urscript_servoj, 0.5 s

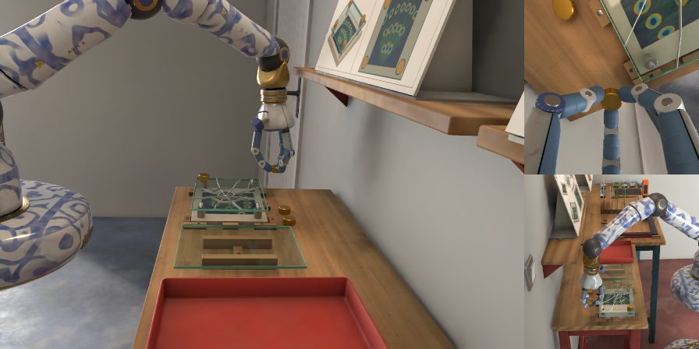R joints -8 48 29 71 -27 63 -79, 602 239 75, 10 0 -100, -49 87 -5, 19, tips 0 -18 146, 15 8 146, -15 8 145. Torso joints 498. Base. Camera 462 -717 342, 11 95 -29, 99 -10 6
servoj([-0.1436, 0.8321, 0.5110, 1.2395, -0.4700, 1.0912, -1.3858])
rq_move(222)
set_thumb([0.000, -0.018, 0.146])
set_index([0.015, 0.008, 0.146])
set_middle([-0.015, 0.008, 0.145])
set_torso([0.498])
set_base([0.000, 0.000, 0.0000])

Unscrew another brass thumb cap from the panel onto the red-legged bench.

servoj([-0.2641, 0.8611, 0.2875, 1.2455, -0.3172, 0.9805, -0.5145])
rq_move(248)
set_thumb([0.000, -0.003, 0.138])
set_index([-0.002, -0.004, 0.135])
set_middle([0.002, -0.001, 0.135])
set_base([0.000, 0.000, 0.0001])
